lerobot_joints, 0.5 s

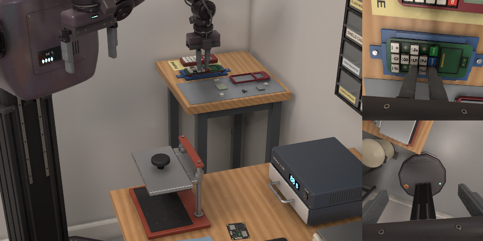R joints 162 22 -111 121 -57 60 -164, 306 -29 357, 0 0 -100, 0 -100 0, 110. L joints 144 59 87 94 43 22 79, 3 669 39, 0 0 -100, 47 88 0, 17. Torso joints 694. Base. Camera 1346 -782 880, -62 62 -47, 71 70 -1
{"right_j1.pos": 161.9, "right_j2.pos": 21.7, "right_j3.pos": -110.7, "right_j4.pos": 121.0, "right_j5.pos": -57.0, "right_j6.pos": 60.3, "right_j7.pos": -164.3, "right_grip.pos": 100, "left_j1.pos": 144.0, "left_j2.pos": 58.7, "left_j3.pos": 86.5, "left_j4.pos": 94.1, "left_j5.pos": 42.7, "left_j6.pos": 21.6, "left_j7.pos": 78.5, "left_grip.pos": 15, "t1.pos": 694.1, "forward.pos": 0.0, "left.pos": 0.0, "turn_left.pos": 0.0}

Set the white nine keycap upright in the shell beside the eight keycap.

{"right_j1.pos": 161.8, "right_j2.pos": 21.7, "right_j3.pos": -110.7, "right_j4.pos": 121.2, "right_j5.pos": -56.9, "right_j6.pos": 60.1, "right_j7.pos": -164.2, "right_grip.pos": 100, "left_j1.pos": 141.6, "left_j2.pos": 49.0, "left_j3.pos": 97.0, "left_j4.pos": 104.2, "left_j5.pos": 35.4, "left_j6.pos": 19.4, "left_j7.pos": 77.1, "left_grip.pos": 15, "t1.pos": 695.4, "forward.pos": 0.0, "left.pos": 0.0, "turn_left.pos": 0.0}
